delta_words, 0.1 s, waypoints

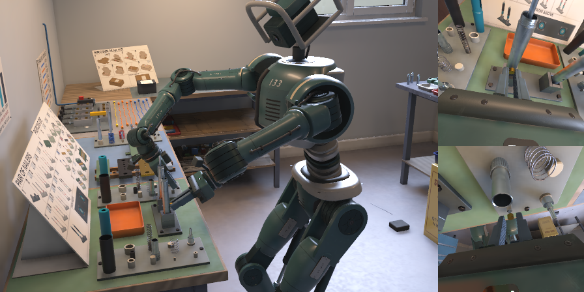R -180 672 1566, 49 87 11, -22 0 97, 22. L -153 640 1333, -84 50 -19, -22 0 98, 11. Base. Camera 1498, -1 33 95, 100 3 0

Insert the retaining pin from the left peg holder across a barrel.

R right 0 close 22 L left 1 near 1 open 18 B500500500
